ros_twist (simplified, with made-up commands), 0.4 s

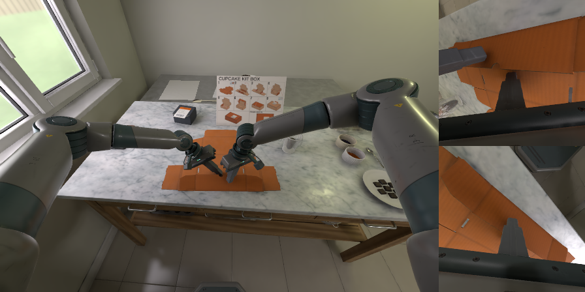R 552 -40 949, 1 18 -98, -55 83 15, 0. L 613 6 917, 1 -57 -82, 1 82 -57, 0. Base. Camera 135 2 1569, 71 1 -70, 1 -100 0

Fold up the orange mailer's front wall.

right_twist: {linear: {x: 0.001, y: 0.001, z: -0.001}, angular: {x: 0.00, y: 0.08, z: -0.53}}
right_gripper: {position: 0.000}
left_twist: {linear: {x: 0.000, y: 0.000, z: 0.000}, angular: {x: 0.00, y: 0.00, z: 0.00}}
left_gripper: {position: 0.001}
cmd_vel: {linear: {x: 0.000, y: 0.000}, angular: {z: 0.000}}
